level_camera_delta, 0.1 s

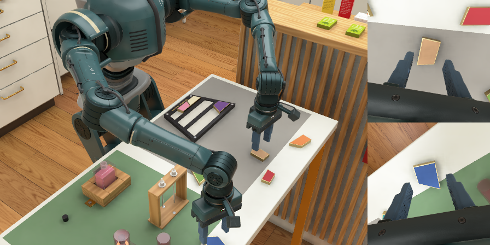R 76 856 672, -1 100 -1, -84 -2 -54, 55. L 236 855 1008, 0 100 -1, -69 0 -72, 48. Base. Camera 911, 0 61 79, 100 0 0

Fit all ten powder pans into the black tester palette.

R500500500 L500522500500500500500 B500500500
